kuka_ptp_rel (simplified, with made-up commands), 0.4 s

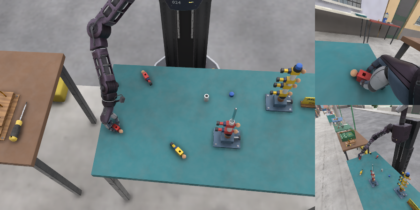R joints 34 48 -60 70 22 -27 95, 563 -312 19, 28 37 -89, 80 -60 0, 8, tips 13 25 104, 14 53 105, 5 37 60, -8 34 53, -18 33 48. Torso joints 686. Base. Camera 1131 43 1394, -45 -11 -89, -7 99 -8

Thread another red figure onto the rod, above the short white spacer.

PTP_REL {A1 0.76, A2 2.22, A3 0.04, A4 4.62, A5 1.49, A6 -2.82, A7 -0.43}
GRIP(0.0)
SET_index({index_x -0.4, index_y -1.2, index_z -0.2})
SET_middle({middle_x 0.0, middle_y 0.1, middle_z -3.3})
SET_ring({ring_x 0.0, ring_y -0.1, ring_z -1.5})
SET_little({little_x 0.0, little_y 0.1, little_z -2.5})
